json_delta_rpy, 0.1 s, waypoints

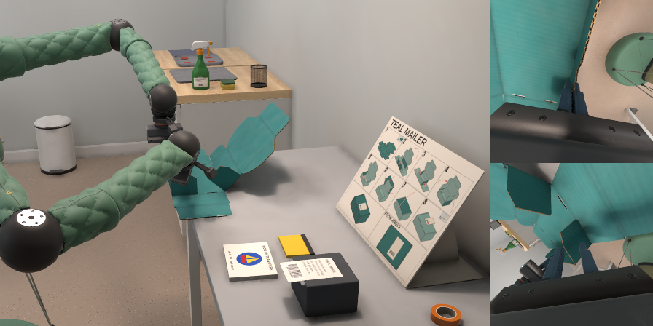R 701 -162 79, 9 73 -68, -41 -59 -69, 30. L 665 31 55, 0 0 -100, -100 1 0, 3. Base. Camera 534 -1684 700, 21 91 -36, 98 -22 0

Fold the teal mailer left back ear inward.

{"right": {"position": {"x": -17.3, "y": 12.0, "z": 26.9}, "rotation": {"roll": -8.6, "pitch": 17.4, "yaw": -22.2}}, "left": {"position": {"x": -0.2, "y": 0.1, "z": -0.2}, "rotation": {"roll": 0.3, "pitch": -0.6, "yaw": 0.0}, "grip": 0.00}, "base": {"forward": 0.0, "left": -0.1, "turn_left": 0.0}}
